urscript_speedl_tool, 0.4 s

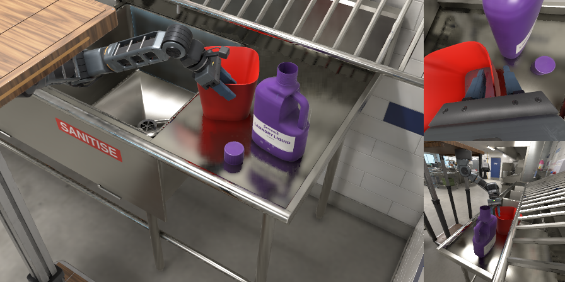R 48 880 1064, 64 77 5, -8 12 -99, 40. Camera 1891, 0 72 70, 100 1 0

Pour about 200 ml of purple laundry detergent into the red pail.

speedl(in_tool([0.137, 0.023, -0.115, -0.05, -0.14, 0.13]), a=5)
rq_move(138)
